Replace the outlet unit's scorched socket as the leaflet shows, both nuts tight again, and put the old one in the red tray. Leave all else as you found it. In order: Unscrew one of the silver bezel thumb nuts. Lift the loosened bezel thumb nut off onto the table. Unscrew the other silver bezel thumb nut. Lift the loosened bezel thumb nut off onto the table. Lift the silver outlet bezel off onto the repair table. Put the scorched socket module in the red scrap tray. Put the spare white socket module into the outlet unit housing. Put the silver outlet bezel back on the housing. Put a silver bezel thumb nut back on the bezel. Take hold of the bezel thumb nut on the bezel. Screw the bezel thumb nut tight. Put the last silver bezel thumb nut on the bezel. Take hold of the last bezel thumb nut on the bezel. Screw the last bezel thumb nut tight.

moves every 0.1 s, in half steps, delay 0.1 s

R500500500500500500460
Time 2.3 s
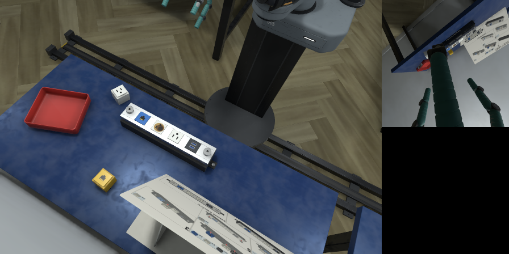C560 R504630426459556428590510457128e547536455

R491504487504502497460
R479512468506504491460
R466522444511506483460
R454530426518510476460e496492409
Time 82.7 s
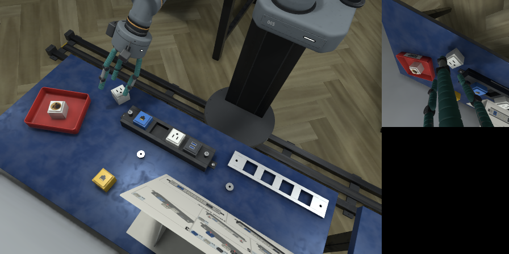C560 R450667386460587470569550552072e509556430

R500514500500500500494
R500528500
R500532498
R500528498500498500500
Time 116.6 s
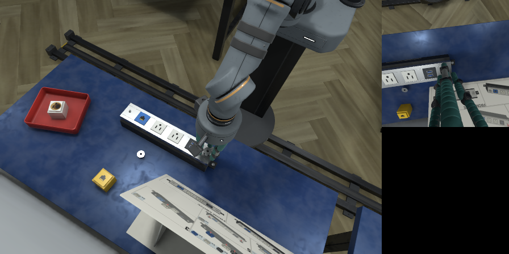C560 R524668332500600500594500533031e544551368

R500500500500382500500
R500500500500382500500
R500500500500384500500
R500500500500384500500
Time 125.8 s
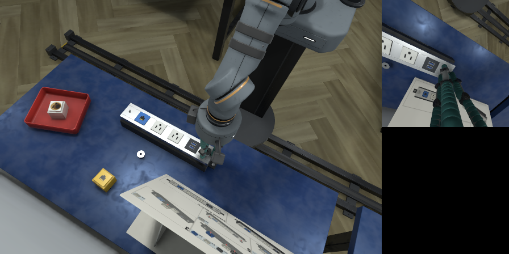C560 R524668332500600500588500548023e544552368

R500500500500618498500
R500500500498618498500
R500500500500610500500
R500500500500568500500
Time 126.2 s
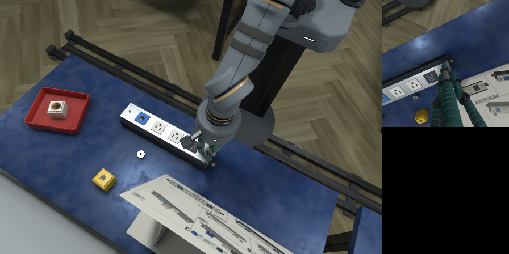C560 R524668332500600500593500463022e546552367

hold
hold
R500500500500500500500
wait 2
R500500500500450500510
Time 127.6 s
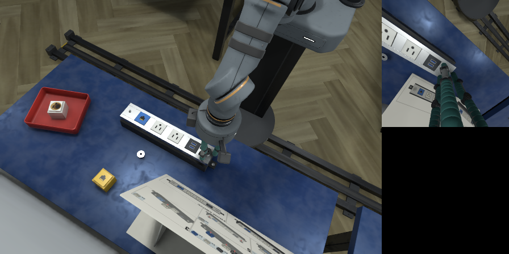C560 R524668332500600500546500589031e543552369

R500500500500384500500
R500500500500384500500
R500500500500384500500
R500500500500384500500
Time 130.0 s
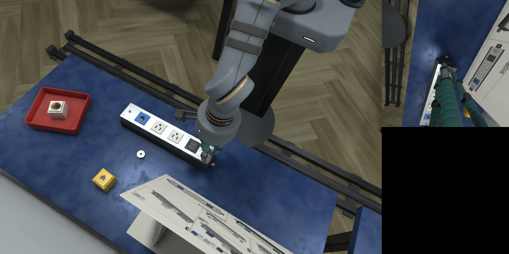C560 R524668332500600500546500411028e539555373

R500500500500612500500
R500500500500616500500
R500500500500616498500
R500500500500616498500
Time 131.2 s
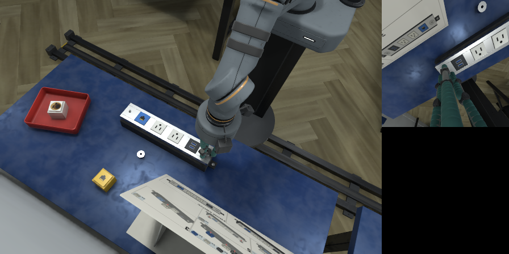C560 R524668332500600500415500552022e541553370

R500500500500616500500
R500500500500616500500
R500500500500618500500
R500500500498612500500
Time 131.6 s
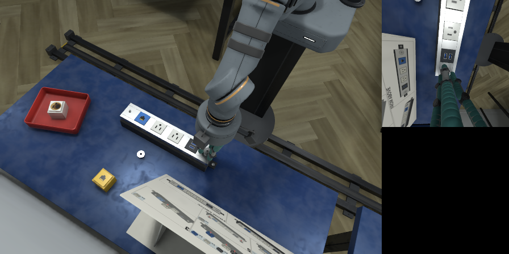C560 R524668332500600500487500599022e542552369

R500500500498584500500
R500500500500554500500
R500500500500540500500
R500500500500538498500
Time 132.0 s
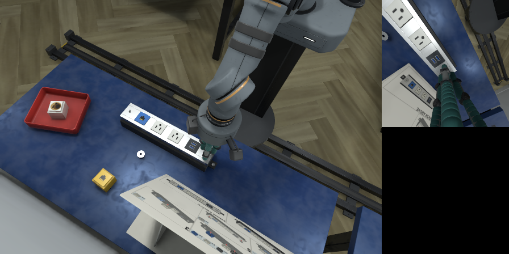C560 R524668332500600500542500591022e543552368

R500500500500538498500
R500500500500538500500
R500500500500538500500
R500500500500538500500
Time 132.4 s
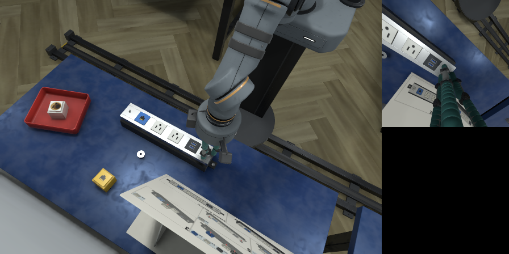C560 R524668332500600500567500574022e543552368

R500500500500538500500
R500500500500538500500
R500500500500540500500
R500500500500540500500
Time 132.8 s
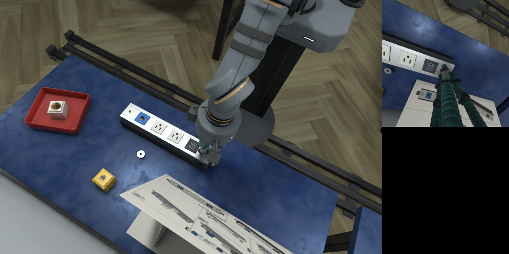C560 R524668332500600500585500552022e544552368

R500500500500490500500
R500500500500474500500
hold
hold
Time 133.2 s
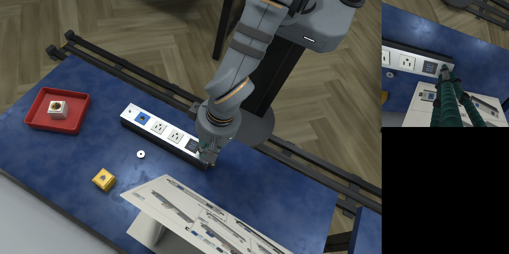C560 R524668332500600500586500552022e544552368

hold
R500500500500500500514
hold
hold
hold
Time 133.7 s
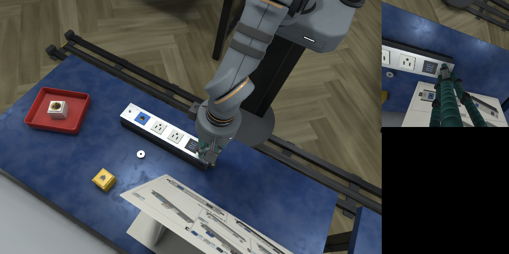C560 R524668332500600500586500552035e544552368

hold
hold
R500496500500498500500
R498476500499494504500
R492456500496486511510
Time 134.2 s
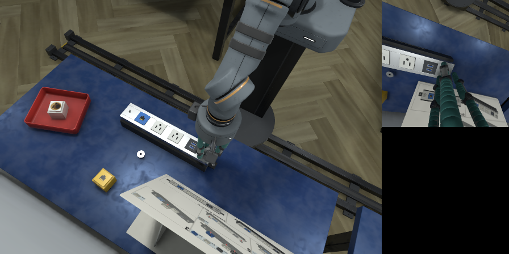C560 R524667332500600500585500553036e545550369

R473444499495462524500
R451446500495440538500
R431470502499430543500
R420492500503428544500
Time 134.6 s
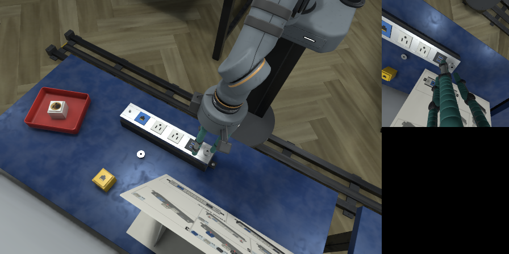C560 R516656332480598492561519577046e550542375

R416506499512422540500
R416510499522416536500
R421510502526422525500
R431506502527434511500
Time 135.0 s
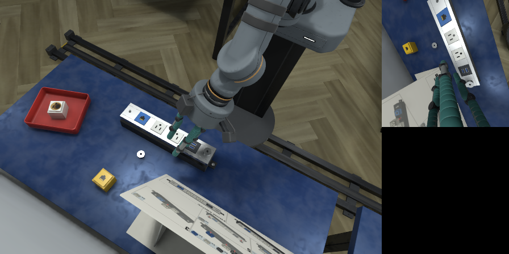C560 R499658332461591484501518598046e545544375

R437506503527440505500
R447510503524446499500
R455512501523454493500
R462514502520458490500
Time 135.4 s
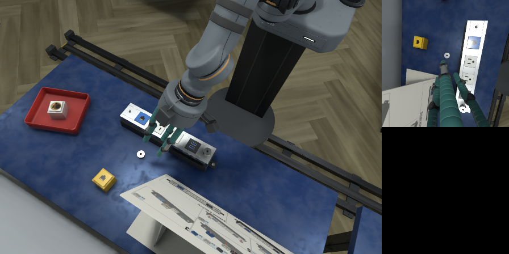C560 R486659333467593487459499591046e533550377

R464516501520458488500
R462526502519452484500e438558505
R465546501521444475500e429588500
R470556504521444471500e436606485
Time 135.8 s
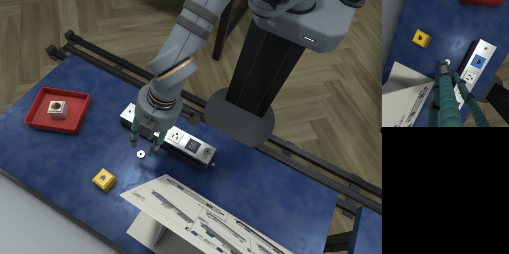C560 R478664333482598493431492572046e520564377

R482552502514454477500
R495540497507468484500
R500520500502484491500
hold
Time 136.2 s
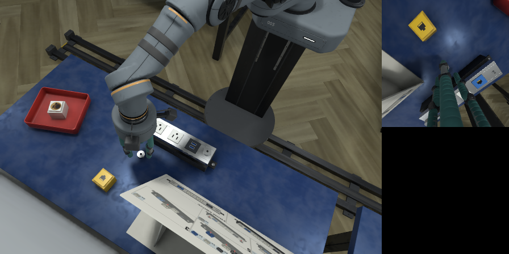C560 R476674333500600500412500547046e513581374

R496500501
hold
hold
hold
hold
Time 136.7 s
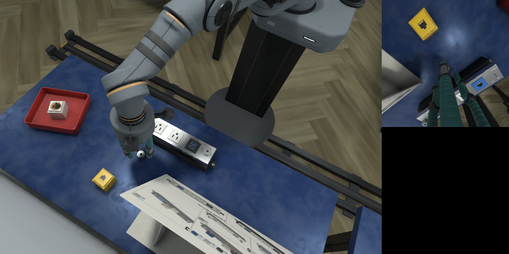C560 R475675333500600500412500547046e513580374

R500520500500500500490
R500538500
R500540500
R498528500500500500478
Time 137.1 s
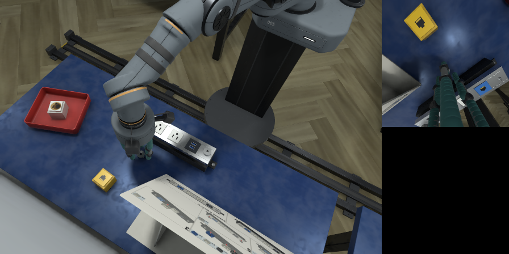C560 R475681333500600500412500547036e512584374

R498516500
hold
hold
hold
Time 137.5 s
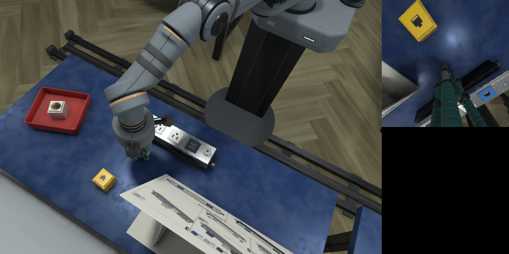C560 R475683334500600500412500547023e512586373

hold
hold
hold
R500480502500484500500
R499458504500466500500
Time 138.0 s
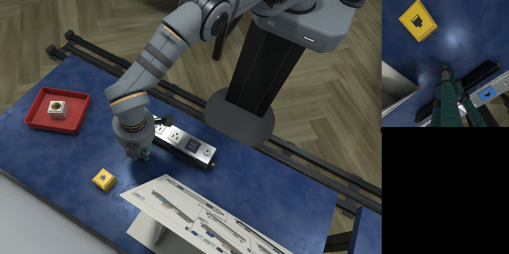C560 R475681334500600500410500543022e512585374

R497438513500442500500
R494432522500420500500
R488436533500410500500
R487446546502406500500
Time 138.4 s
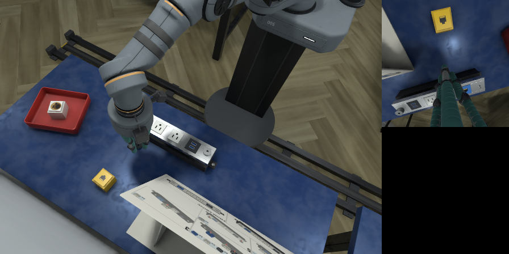C560 R473668338500600499401499489022e512574379

R484456552502404500500
R483466557502404500500
R482474561502404500500
R479478566502404502500
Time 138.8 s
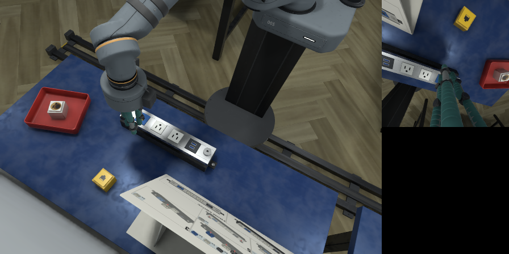C560 R469660350500600499433499425022e509564389

R477478568502406502500
R479482568502412500500
R483502548502432500500
R489520527502456500500
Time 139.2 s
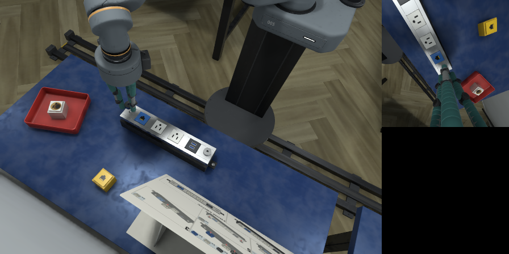C560 R465657364500600499490499400022e507559398

R498520509502478500500
R500510502500492500500
hold
hold
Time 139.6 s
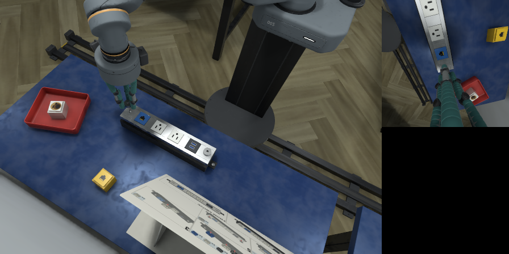C560 R465660365500600500501500400022e506561399

hold
hold
hold
R500512500
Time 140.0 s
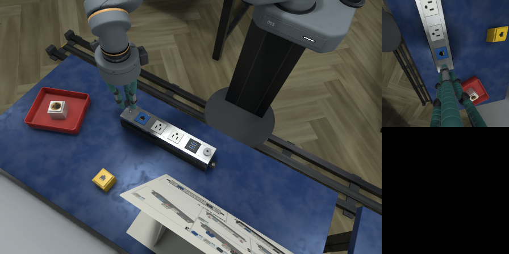C560 R465660365500600500501500400022e506561399

R500526500
R500530498
R500526500
R500518500
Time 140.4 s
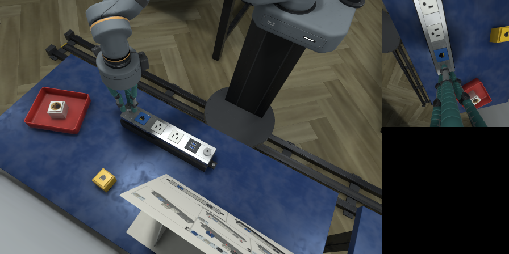C560 R465665365500600500501500400022e505563398

R500512500
R498506500
R498504500500508500500
R500504500500548500500
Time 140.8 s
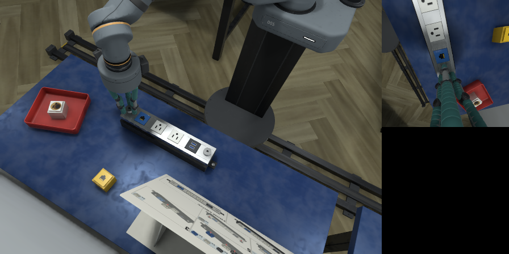C560 R464667365500600500498500400022e504564398

R500504500500592500500
R500502500498612500500
R500502500498616500500
R500502500500616498500e498504500
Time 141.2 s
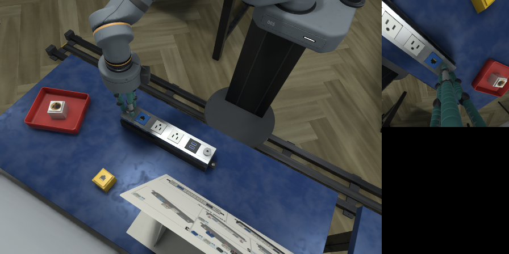C560 R465667365499600500429499430022e505563396

R500502500500616498500
R500502500498616498500
R500502500498616498500
R500502500498616500500
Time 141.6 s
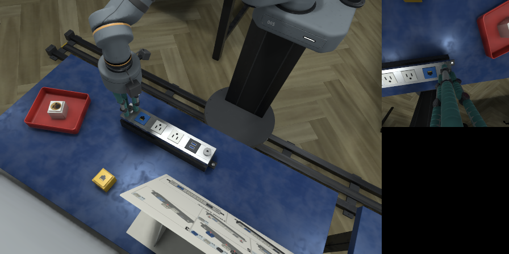C560 R465667365500600500401500510022e505563396

R500502500498616500500
R500502500498618498500
R500502500498618498500
R500502500500616498500
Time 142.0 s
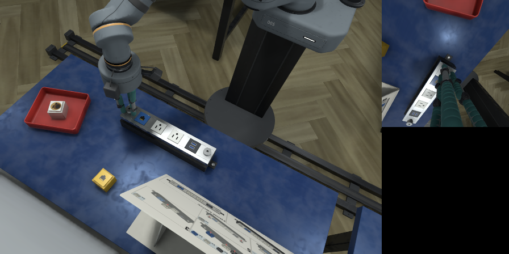C560 R465667365500600500445500584022e506563394

R498502500500616500500
R500502500498616500500
R498502500498616500500
R500502500500616500500
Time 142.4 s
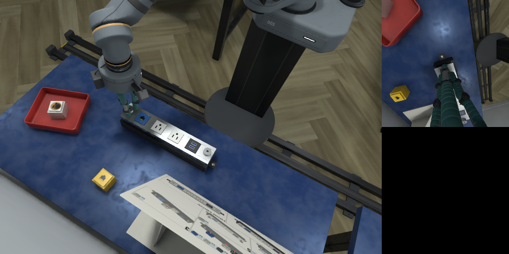C560 R465668365500600500530500595022e506562393

R498502500500616500500
R498502500498616500500
R498502500498616500500
R500502500498616498500
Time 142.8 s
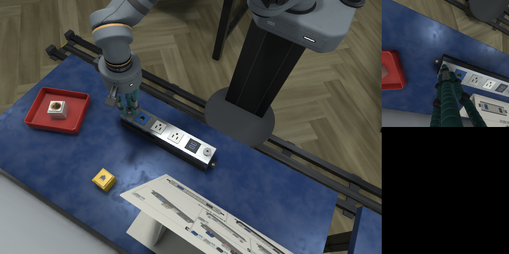C560 R465668365500600500593500537022e508563391

R500502500500616498500
R500502500500616500500
R498502500500616500500
R498502500500616500500e502504498
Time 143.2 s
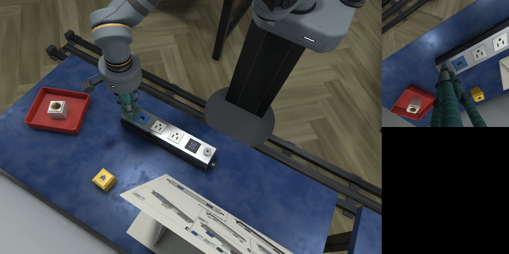C560 R465668365500600500588500452022e509564390

R498502500500608500500
R498502500498568500500
R500502500500524500500
hold
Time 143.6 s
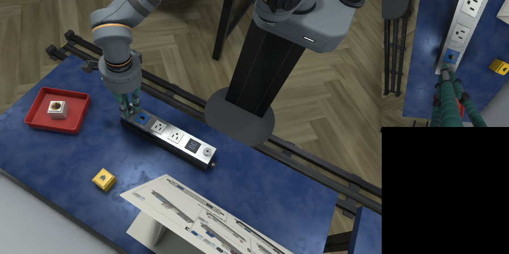C560 R465668365500600500552500415022e510564390

hold
R500502500500450500510
R500500500500400500509
R500500500500382500500
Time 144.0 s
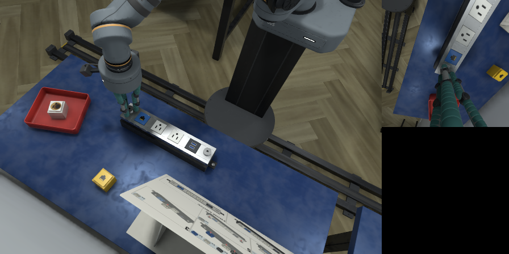C560 R465668365500600500579500439028e509564390

R500500500500382502500
R500500500500382502500
R500498498500382500500
R500500500502382500500
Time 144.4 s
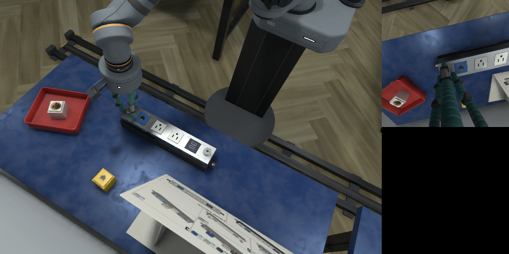C560 R465668365500600500597500524031e508563391

R500500500502382500500
R500500500500382500500
R500500500500382500500
R500500500500382500500
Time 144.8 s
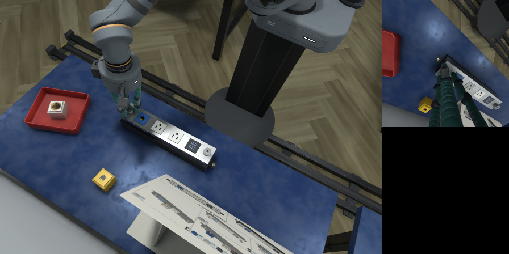C560 R465668365500600500542500591031e507563393

R500500500500384500500
R500500500500384500500
R500500500500382500500
R500500500500382500500
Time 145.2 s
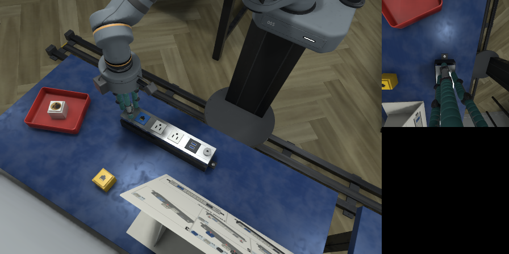C560 R465668365500600500455500589031e506563394

R500500500502382500500
R500500500502382500500
R500500500500382500500
R500500500500382500500
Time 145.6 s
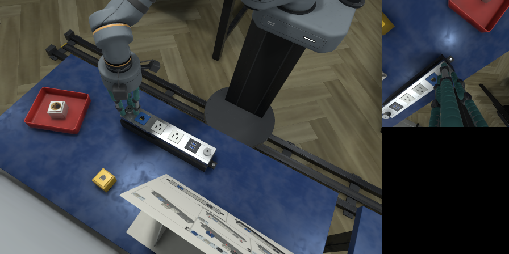C560 R465668365500600500402500521031e505563395

R500500500500382500500
R500500500500382500500
R500500500500384500500
R500500500502384502500
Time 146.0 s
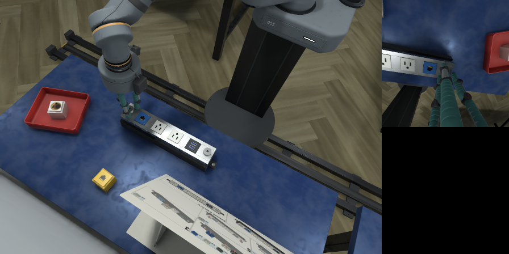C560 R465668365500600500422500437031e505564397

R500500500500398502486
R500500500500480500500
R500500500500570500500
R500502500500612500500
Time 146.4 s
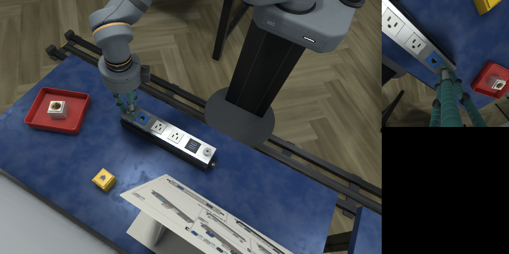C560 R465668365500600500434500425023e505564397

R500502500498618498500
R500500500498618498500
R500500500500620498500e500500498
R500500500500618500500
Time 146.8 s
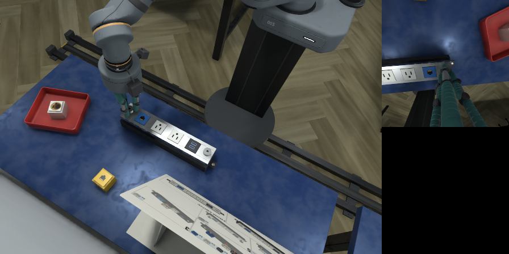C560 R465668365500600500400500505022e505563396

R500500500498618500500
R500500500498618498500
R500500500500618498500
R500500500500618500500
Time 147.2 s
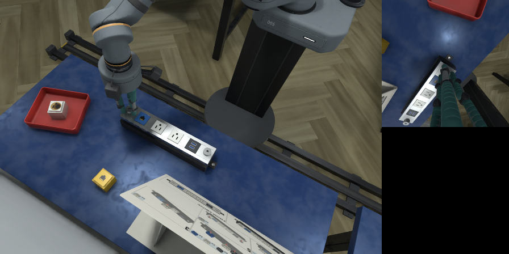C560 R465668365500600500442500581022e505563394

R500500500498618500500
R500500500498618500500
R500500500500618500500
R500500500500618500500
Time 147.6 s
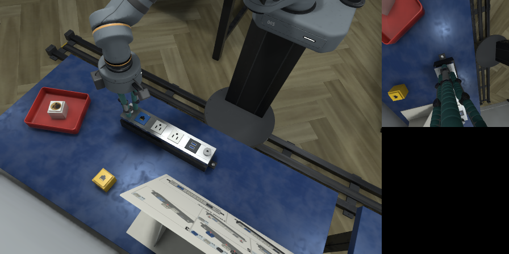C560 R465668365500600500527500596022e506563393

R500500500500618500500
R500500500498618500500
R500500500498618500500
R500500500500616498500
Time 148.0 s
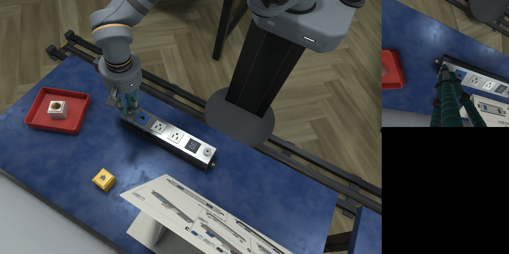C560 R465668365500600500592500539022e508563391

R500500500500618498500
R500500500500618500500e502500500
R500500500500618500500
R500500500498618500500
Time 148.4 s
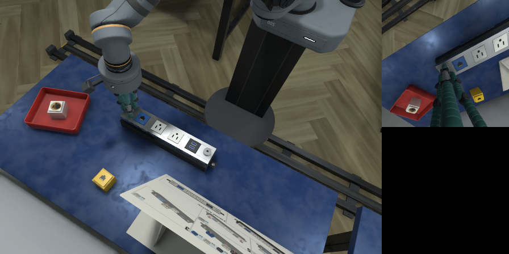C560 R465668365500600500588500453022e508564390

R500500500498610500500
R500500500500568500500
hold
R500500500500504500500
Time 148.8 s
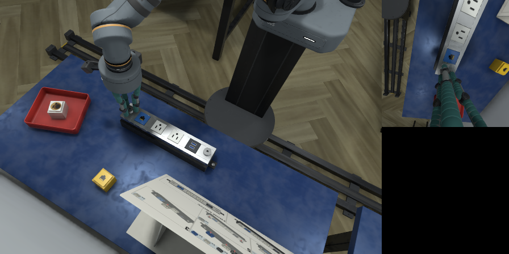C560 R465668365500600500552500415022e509564390

hold
hold
R500500500500450500510
R500500500500400500509
